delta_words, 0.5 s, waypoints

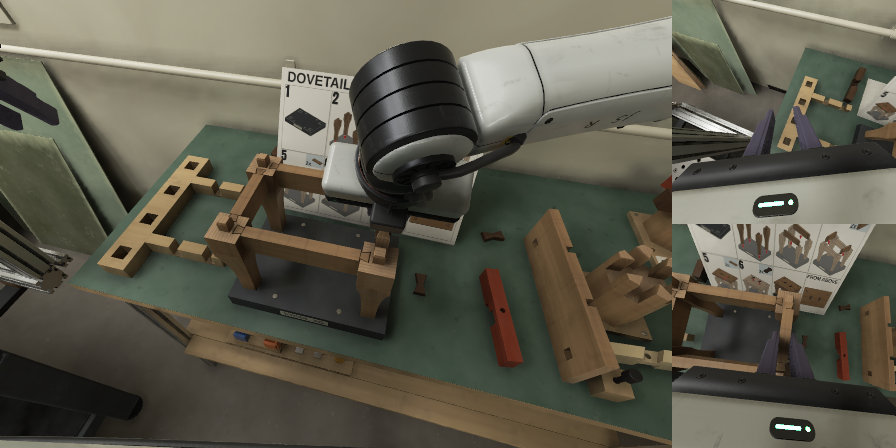R 72 329 273, 11 88 45, 97 0 -24, 17. L -429 242 382, -15 82 55, 97 0 26, 35. Base. Head 2 52. Camera 553, 0 79 62, 100 0 0

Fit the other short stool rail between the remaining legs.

R down 12 close 17 B500500500
